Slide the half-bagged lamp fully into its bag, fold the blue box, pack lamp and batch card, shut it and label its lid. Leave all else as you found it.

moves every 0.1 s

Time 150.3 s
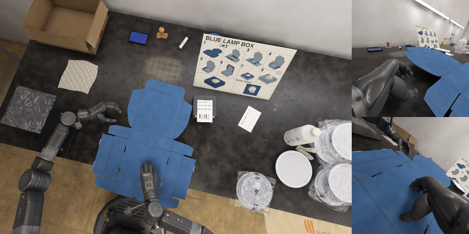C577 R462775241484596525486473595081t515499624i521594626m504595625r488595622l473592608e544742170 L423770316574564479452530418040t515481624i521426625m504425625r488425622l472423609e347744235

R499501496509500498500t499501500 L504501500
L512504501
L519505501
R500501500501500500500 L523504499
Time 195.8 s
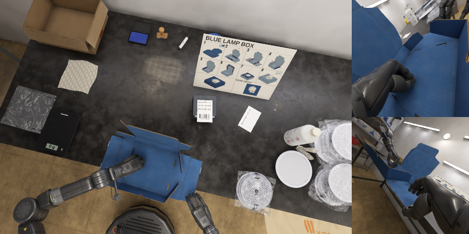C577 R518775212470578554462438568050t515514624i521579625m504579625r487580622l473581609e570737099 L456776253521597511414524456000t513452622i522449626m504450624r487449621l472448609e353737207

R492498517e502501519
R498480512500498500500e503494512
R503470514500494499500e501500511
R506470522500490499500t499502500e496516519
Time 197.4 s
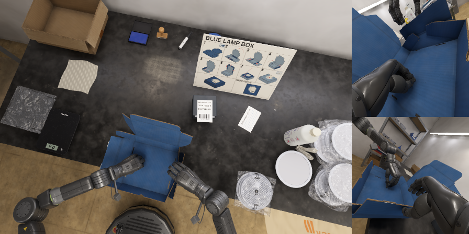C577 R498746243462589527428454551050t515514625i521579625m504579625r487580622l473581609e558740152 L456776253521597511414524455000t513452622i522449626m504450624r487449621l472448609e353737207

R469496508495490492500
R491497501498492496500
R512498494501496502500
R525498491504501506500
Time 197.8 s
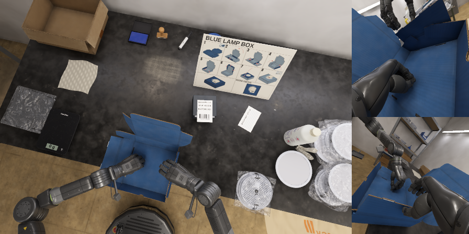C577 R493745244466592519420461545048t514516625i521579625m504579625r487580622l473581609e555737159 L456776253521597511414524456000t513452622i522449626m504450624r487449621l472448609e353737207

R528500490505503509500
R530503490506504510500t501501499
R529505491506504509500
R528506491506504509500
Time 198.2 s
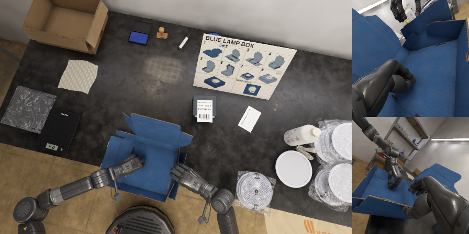C577 R504746241456585528428448545048t515516624i521579625m504579625r487580622l473581609e559742148 L456776253521597511414524456000t513452622i522449626m504450624r487449621l472448609e353737207

R528508489505503508500t501500500e508509473
R530512484503502506500t501499500e509507472
R533515480502501503500
R532519479501501502500t500498500
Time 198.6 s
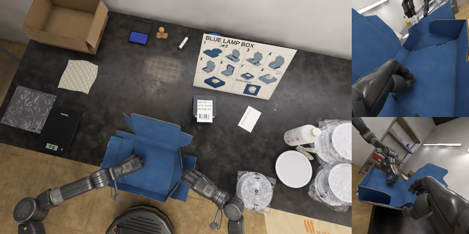C577 R514750237450580534434440544048t516516624i521579625m504579625r487580622l473581609e562746137 L456776253521597511414524456000t513452622i522449626m504450624r487449621l472448609e353737207

R527523482501500502500
R517532488
R507531494
R501519499500500500500
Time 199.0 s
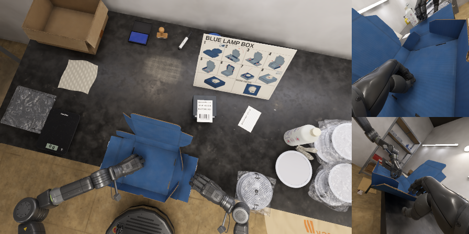C577 R524762231448578535435437544050t515514624i521579625m504579625r487580622l473581609e562750130 L456776253521597511414524456000t513452622i522449626m504450624r487449621l472448609e353737207

R499505500
hold
hold
R498478496t500502500i500498500m500498500r500498500l500499500 Ll500499500
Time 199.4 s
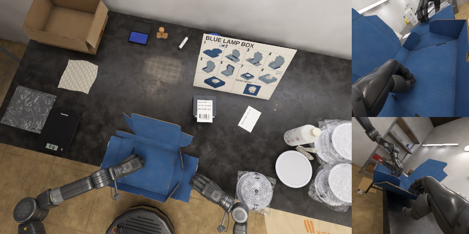C577 R524763231448578535436437544050t515514624i521579625m504579625r487580622l473581609e562751130 L456776253521597511414524456000t513452622i522449626m504450624r487449621l472448609e353737207

R494458493499501499500t500505500i500495500m500495500r500495500l500496500e512480495 Lt503496498i499504498m500498500r500494501l499494501
R482451496497504496500r500495500e514473497 Lt502516502i500487501m500484502r499482502l499483501
R467463502494506494500t499504500i500495500m500495500r500495500l500496500 Lt501532503i500473500m499473501r500477501l500474500
R454478511492509492500t499503500i500495500m500495500r500495500l500496500 Lt502530503i501473500r500478499
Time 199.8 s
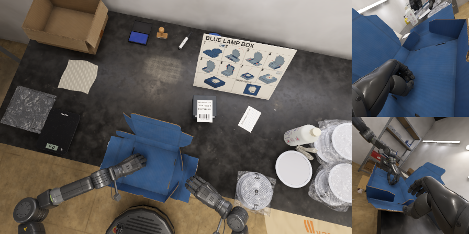C577 R516747230455583534435444551039t515519624i521573625m504573625r487574622l473577609e566742130 L456777253521597511414524456011t514458620i522433626m503431626r487430623l471427610e353737207

R448492516490511490500t500503500m500495500r500495500l500496500 Lt502534504i499480499m501485500l501490499
R444499519489512489500t500503500i500496500m500495500r500495500l500496500 Lt502536503m501494500l501495499
R444501520490512489500t500503500i500496500m500495500r500495500l500496500 L496508497t502537503i499498500
R444501520490513490500t500503500i500496500m500495500r500495500l500496500 L495495494t501539502
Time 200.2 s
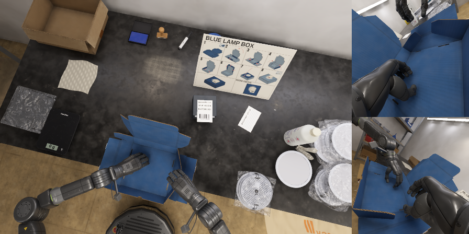C577 R495747237473592527437462568030t515523624i521568625m504567625r487568622l473572609e564737144 L457776253521597511414524456037t516473621i521420625m504421626r487421621l472419609e353736207

R446505520490513490500t500503500i500496500m500495500r500495500l500495500 L495479491t501538502
R455516519491511491500t500503500i500496500m500495500r500495500l500495500 L495466490t501533499l500499500
R466530517493508493500t500504500i500496500m500495500r500494500l500495500 L497456491t499504500
R483544513497505496500i500495500m500495500r500494500l500495500 L497456490t498486502
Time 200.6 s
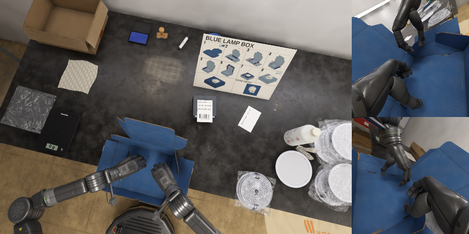C577 R479756244486597518443477579021t515526624i521563625m504561625r487561622l472566609e553736161 L455763250520597510413522455070t516505623i521420625m504421626r487421621l472418609e351732208

R495550509t500504500i500495500m500495500r500494500l500494500 L495459489t498481502
R502549506t500504500i500495500m500495500r500494500l500494500 L482474486500499501500t499484501
R502543505500500500500t500504500i500495500m500495500r500494500l500494500e496516495 L467489483499498501500e469490486
R501532504t500504500i500495500m500495500r500494500l500494500 L457500481498497502500
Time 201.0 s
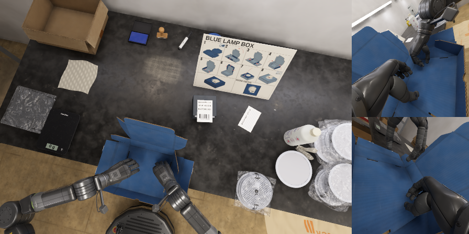C577 R479774247487597518444478580010t515531624i521557625m504555625r487554622l472559610e549744160 L446754244519598510414521454051t515487625i521420625m504421626r487421621l472418609e344726206

R500522503t500504500i500495500m500495500l500494500 L455502480
R501513501t500503501i500495500l500495500 L455502479499498502500
Rt499501501i500495500 L456503480499497502500
Rt499499502 L456502482498497502500
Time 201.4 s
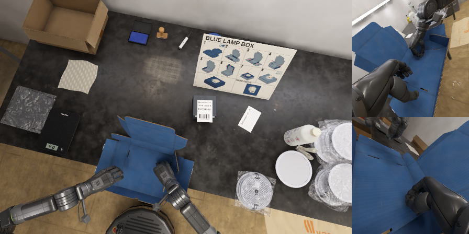C577 R479776248487597519444477579000t516542622i521553626m504551625r487551622l472553610e549746160 L429755236516598510415519450050t515486625i521420625m504421626r487421621l472418609e329724195

Rt499498502 L459501483498498502500
Rt499498502 L473500489499499502500
Rt500499502
Rt500499502 L500500499
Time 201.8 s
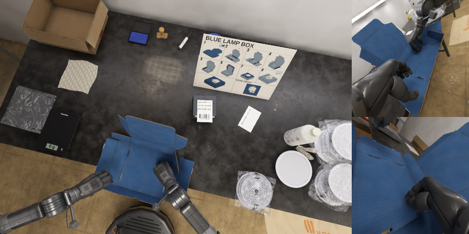C577 R479776248487597519444477579000t515544623i521553627m504551626r487551622l472553610e549746160 L419755232514599509416517449050t515486625i521420625m504421626r487421621l472418609e320722186

hold
Rt500502499i499493497m500497498
Rt501509496i499489496m500495498
Rt502518491i499484493m501493496
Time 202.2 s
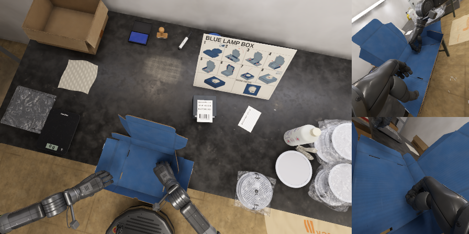C577 R479776248487597519444477579000t515546622i521553626m504550625r487551622l472553610e549746160 L419755232514599509416517449050t515486625i521420625m504421626r487421621l472418609e320722186

Rt503522488i499482492m501492496 L501500503
hold
hold
Rt505521489i503480492
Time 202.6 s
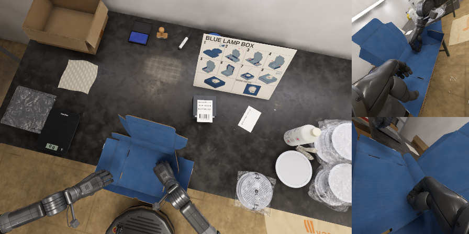C577 R479777248487597520444476579000t514547621i516554626m504549624r487551622l472553610e549746160 L419755232514599509416517449050t515486625i521420625m504421626r487421621l472418609e320722186

hold
hold
L488502491500501500500
Ri496483492 L477506483500502500500
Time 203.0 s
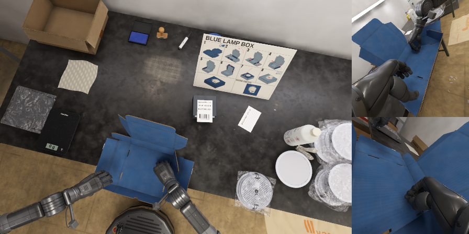C577 R479777249486597520444476579000t515548621i524551626m504548624r487551622l472553610e549746160 L417756231514599509415517450050t515486625i521420625m504421626r487421621l472418609e319722185

L478517484500502500500
L489528492
R501508498 L499534504500501500500
L504530514500501500500
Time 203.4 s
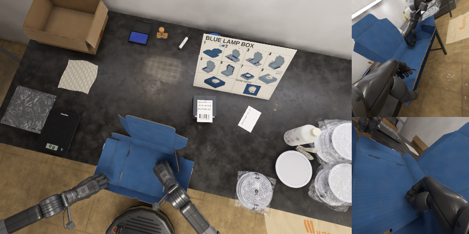C577 R479777248487597520444476579000t515548621i523552626m504548624r487551622l472553610e549746160 L412767229515599509414517451050t515486625i521420625m504421626r487421621l472418609e315722178

Rt502513494i497487494m500496498 L509512523501506499500e511506515
Rt501505498i498492497m500499500 L514494527501511497500
Rt500496501i499497499m499501501 L519482528502515496500
Rt500495500i500497499 L524483525501516496500
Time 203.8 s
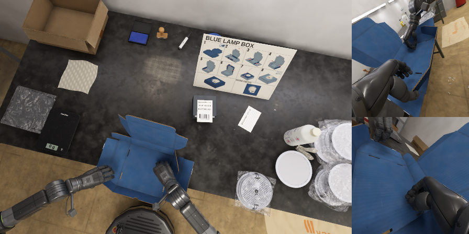C577 R479777248487597520444476579000t514547622i522553626m504549624r487551622l472553610e549746160 L417766238519598508410520462051t515486625i521420625m504421626r487421621l472418609e320724185

Rt501506497i499491497m500499500 L528485522502517496500
Rt503517492i499486494m501496498 L532488517502517495500t500499500
Rt503522489i498483492m501495497 L535491510501517495500
Rt503521490 L537494504501517496500
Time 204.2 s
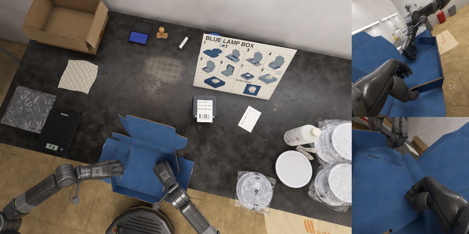C577 R479777248486597520444476579000t514548620i521551626m504549624r487551622l472553610e549746160 L431761245527596503405527487051t515487625i521420625m504421626r487421621l472418609e331729196

L537496497501517496500
Ri500483492m501494497 L536498490501516496500t499498500
Rt505520490 L534500483500516495500t499498499e525509513
L531502478500516495500e522508510
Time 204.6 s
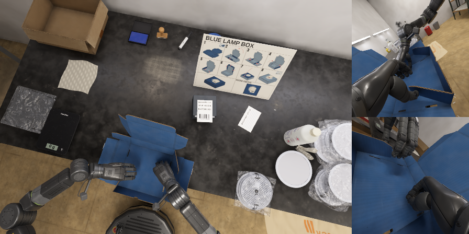C577 R479777248486597520444476579000t514548621i519553626m504549624r487551622l472553610e549746160 L445761241533594497406533509050t515486624i521420625m504421626r487421621l472418609e343733203

L525504474499516496500
Rt503512495i501486495m500496499 L519505474499514496500
Rt502504498i502491497m499498500 L506502491499504499500
Rt501495501i502496499m499501501 L493497511500494501500t501499500
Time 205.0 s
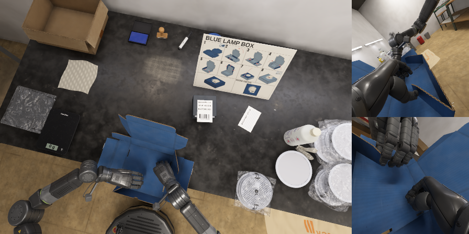C577 R479777248486597520444476579000t514548621i521553626m504549624r487551622l472553610e549746160 L450762234535593492409536520049t514485624i521420625m504421626r487421621l472418609e348736205

Rt500494501i501497500 L482494523501487503500
Rt500494501m500502502 L477495523501486504500t501500501
Rt501501499i500495498m500501501 L474497519500486504500t500501501
Rt502512495i499489495m500498499 L473498515500486504500
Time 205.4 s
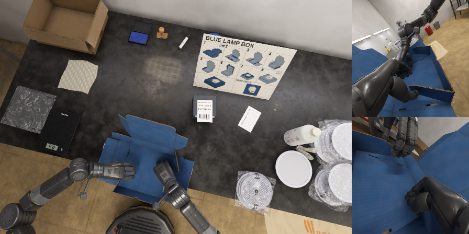C577 R479777249487597520444476579000t514545621i522551626m504548623r487551622l472553610e549746160 L441761243532595499405532503050t515485625i521420625m504421626r487421621l472418609e342733203

Rt503522490i497484493m500495498 L471499511500486504500
Rt504522490m501495498 L472496507500487504500e476487487
Ri496488494 L480481503500491502500e483483493
Ri496492496 L492464501
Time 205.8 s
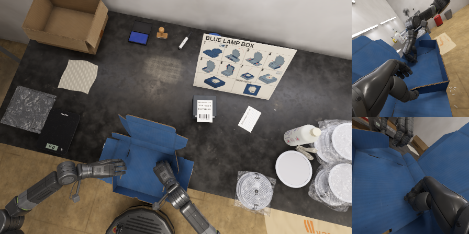C577 R479777248487597520444476579000t514549620i523545624m504549623r487550622l472553610e549746160 L431757246528596503405528488050t515486625i521421625m504421626r487421621l472418609e334728198

L500453500
Rt504519491i496491495m501494498 L500455503500500501500
Rt503517492 L490475517500498501500
L479497535500496501500
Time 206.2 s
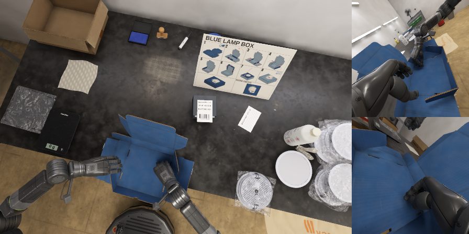C577 R479777249487597520444476579000t515553620i525545624m504549624r487550622l472553610e549746160 L429743250527596504405527487050t515486625i521421625m504421626r487421621l472418609e335722200

Rt502512494i495493496m501494498 L472512546500495501500
Rt501504498i496497499m500497499 L471513549500495500500
Rt499496501i497501501m500499501 L471513548500495501500e511501507
Rt499491502i499502501m499501501 L472513548500495501500e515499509
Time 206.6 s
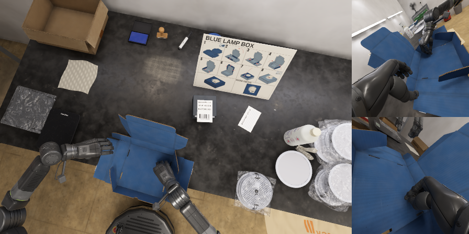C577 R479777248487597520444476579000t514552620i523547625m504549624r487550622l472553610e549746160 L419748267526596505406527481050t515486625i521421625m504421626r487421621l472418609e338724202

Rt499491502i500502501 L477512550501496501500e524498514
L485513551501496501500e535499519
Rt499492502 L499512545e543497522
Rt498492502i501502501m500502502 L509512539e550494522
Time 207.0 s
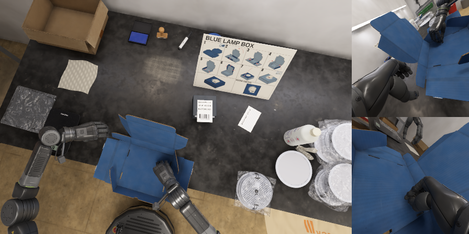C577 R479777248487597520444476579000t514550619i523548625m503548623r487550622l472553610e549746160 L412754288526596506406526476050t515486625i521421625m504421626r487421621l472418609e350723209

Rt498492501i501503501 L515514533e555492520
Ri502503501m499502502 L515528524
Rt497492501 L514541514
Ri502504501 L511544506
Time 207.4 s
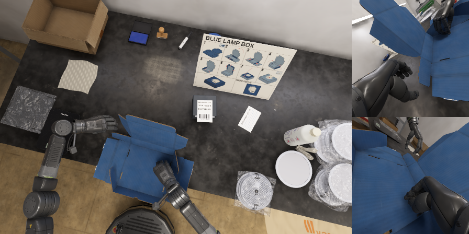C577 R479777249487597520444476579000t514548618i524547625m503548623r487550622l472553610e549746160 L418766297525597506406526476050t515486625i521421625m504421626r487421621l472418609e370723216

L507533500
Rt496492502i502505502 L500515491
L495500483
Rt496492502m499503503 L492492478
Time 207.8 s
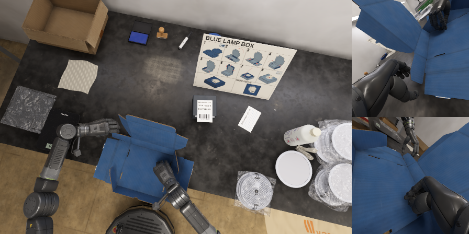C577 R479777248487597520444476579000t514547618i524548625m503547623r487550622l472553610e549746160 L417772293525597507406526476050t515486625i521420625m504421626r487421621l472418609e367729214

Ri502505502 L492490474
Rt496493501 L493488469e455503483
L498489465i500501500e457500482
Rt496495501 L505489462
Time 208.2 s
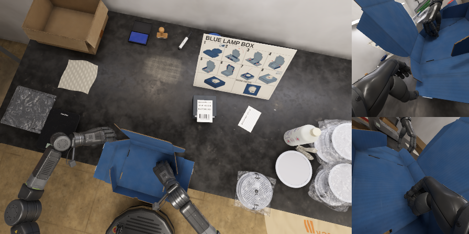C577 R479777248487597520444476579000t514544618i525551626m503547623r487550622l472553610e549746160 L416768282525597507406526476050t515486625i521420625m504421626r487421621l472418609e349730207

Ri500501500 L513493463
Ri499500500 L519494466
Ri498500500m500503502 L525496470
L529497474
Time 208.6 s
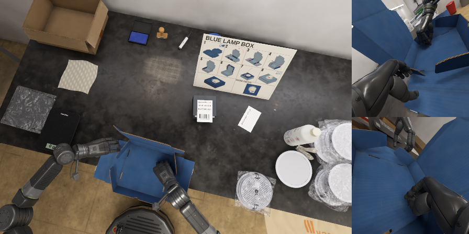C577 R479777248487597520444476579000t513543618i524550626m503548623r487550622l472553610e549746160 L422766270525597507406526476050t515486625i521421625m504421626r487421621l472418609e340731202

Ri499500500 L534499479
L537500485
L538501493e519499511
L537502499e523499513
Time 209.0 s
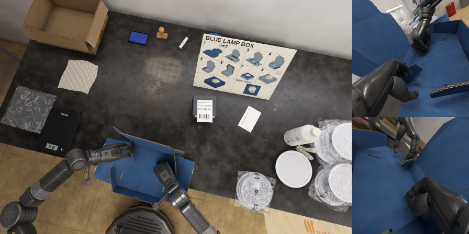C577 R479777248487597520444476579000t513543618i523550626m503548624r487550622l472553610e549746160 L437767264525597507406526476050t515486625i521421625m504421625r487421621l472418609e345731205

Ri499499499 L519500501e512499507
L491499499m500499500e494500497
Ri499499499 L469496500e480498489
L463496502e479498488
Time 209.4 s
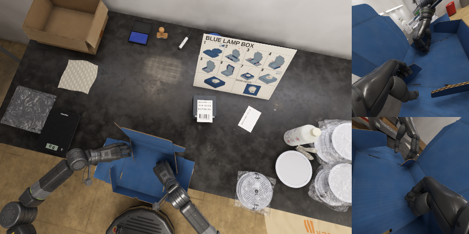C577 R479777248487597520444476579000t512542618i522547625m503548623r487550622l472553610e549746160 L433766264525597507406526476050t515486625i521421625m504421625r487421621l472418609e344731205

L465497508
L468498513
L472487510
L475471501
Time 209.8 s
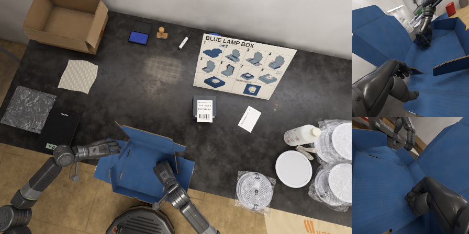C577 R479777248487597520444476579000t512542618i522547624m503548623r487550622l472553610e549746160 L421763268525597507406526476050t515486625i521421625m504420625r487421621l472418609e339730202

Rm499503503 L478457495
Ri500501501 L479455492
L485466494
L493483497e495489499
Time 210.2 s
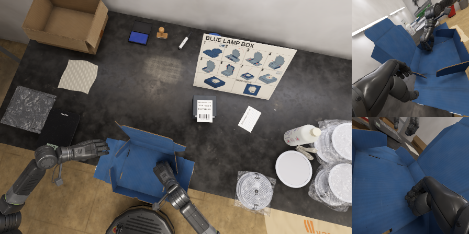C577 R479777248487597520444476579000t512542618i522548625m503548624r487550622l472553610e549746160 L413749266525597507406526476050t515486625i521421625m504420625r487421621l472418609e334724199

Le499495500
hold
Ri499499500
hold
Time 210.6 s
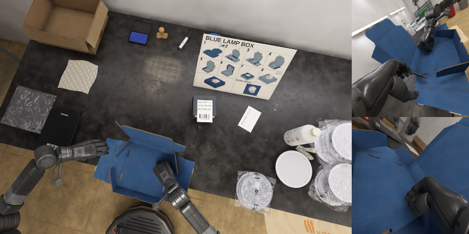C577 R479777248487597520444476579000t512542618i522548625m503548624r487550622l472553610e549746160 L414748266525597507406526476050t515486625i521421625m504420625r487421621l472418609e333723199

Le503511501
Le506519501
Le509524501
Le511523501
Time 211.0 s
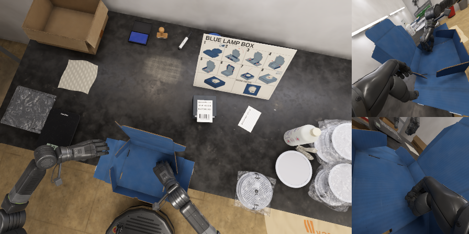C577 R479777248487597520444476579000t512541619i521548625m503548624r487550622l472553610e549746160 L414748266525597507406526476050t515486625i521421625m504420625r487421621l472418609e335729199

Le512523501
Le514524502
Le516523502
Le518523502
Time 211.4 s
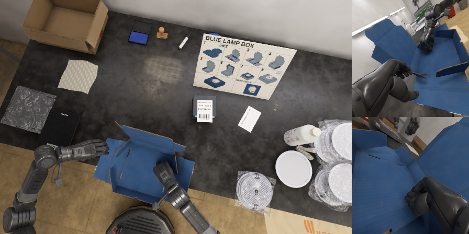C577 R479777248487597520444476579000t512541619i521548625m503548624r487550622l472553610e549746160 L414748266525597507406526476050t515486625i521421625m504420625r487421621l472418609e341738200

Le519522502
Le521522502
L496501493501498498500e511525493
L487506479503495492500
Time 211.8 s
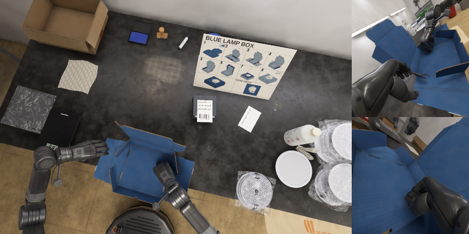C577 R479777248487597520444476579000t512541619i521548625m503548624r487550622l472553610e549746160 L413749264527596508407528475050t515486625i521421625m504420625r487421621l472418609e348747200

L477510466504491488500
L473511460505490486500
L474511460506490486500
L476512460505491485500
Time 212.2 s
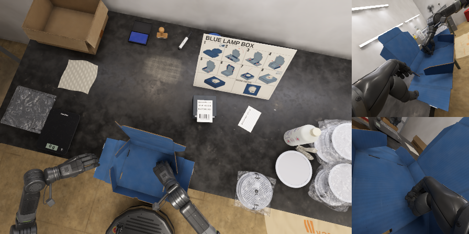C577 R479777248487597520444476579000t511541619i521548625m503548624r487550622l472553610e549746160 L403753250543588520419547466050t515486625i521421625m504420625r487421621l472418609e333759179

Rt499498501 L477515461505491486500e482528431
L479521465504492487500
L484531473503494491500
Rt499499500 L492542485501497495500
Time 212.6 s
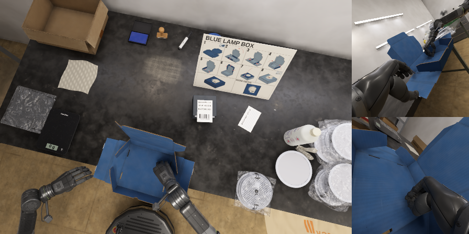C577 R479777248487597520444476579000t512541619i521548625m503548624r487550622l472553610e549746160 L396762237553579530431561462050t515486625i521421625m504420625r487421621l472418609e330770152

L504545498
L517539509
L525526514
L524515513
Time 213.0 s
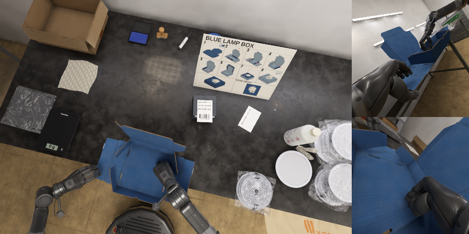C577 R479777248487597520444476579000t512541619i521548625m503548624r487550622l472553610e549746160 L402775241554579530431562462050t515486625i521421625m504420625r487421621l472418609e336776149

L517500511
Rt498499501 L508481510500502500500
L505469514501506500500
L508469522500510500500
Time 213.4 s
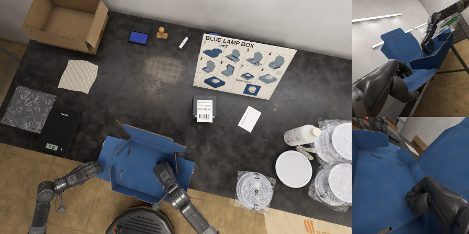C577 R479777248487597520444476579000t511541619i521548625m503549624r487550622l472553610e549746160 L405770244555579528430562464052t515488625i521421625m504420625r487421621l472418609e337775157

L512475529500512500500t500497499
Rt499500500m500501501 L515479532500513500500
Rt500509497i500495498m500498500 L518480532500511500500t500495499
Rt501519491i499489495m501495498 L521479529500509501500t500495500
